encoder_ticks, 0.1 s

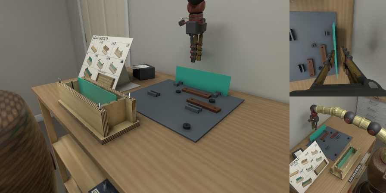R joints -4 68 4 29 0 69 92, 927 67 168, 16 1 -99, 99 4 16, 22. Torso joints 309. Base. Camera 179 -410 325, 59 70 -40, 76 -65 -1
2000,2824,2098,2376,2046,2835,3092,22,309,0,0,2048

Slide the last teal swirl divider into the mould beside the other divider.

2014,2860,2078,2347,2049,2856,3077,22,309,0,0,2048
